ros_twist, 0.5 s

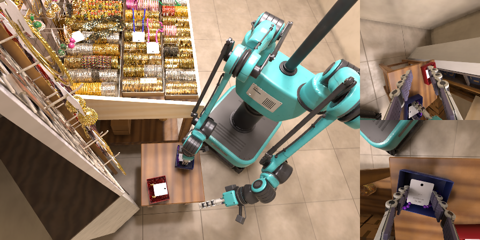R 570 -117 516, -7 -5 -100, 82 56 -9, 54. L 711 98 661, 52 -39 -76, 61 -46 64, 41. Camera 896 -23 1617, -38 -21 -90, -65 75 10

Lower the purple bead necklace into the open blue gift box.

right_twist: {linear: {x: 0.001, y: 0.000, z: -0.001}, angular: {x: 0.00, y: 0.00, z: 0.00}}
right_gripper: {position: 0.069}
left_twist: {linear: {x: 0.000, y: 0.000, z: 0.000}, angular: {x: 0.00, y: 0.00, z: 0.00}}
left_gripper: {position: 0.041}
